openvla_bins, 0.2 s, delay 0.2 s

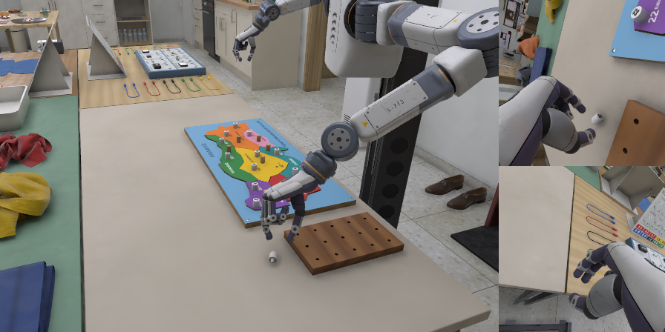R -20 -471 1752, -1 89 46, -100 0 -2, 23, tips 15 28 124, 24 66 125, 6 66 125, -10 40 66, -21 40 59. L 63 140 821, -7 100 6, 99 7 -13, 16, tips 15 -26 125, 15 -69 126, 7 -44 74, -10 -40 66, -22 -40 59. Base. Camera 549, 1 -89 -46

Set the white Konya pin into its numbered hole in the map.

128 128 128 128 128 128 61 128 128 128 128 128 128 128 128 128 128 128 128 128 128 128 125 133 130 106 125 130 41 128 128 128 128 128 128 128 128 128 128 128 128 128 128 128 128 128 128
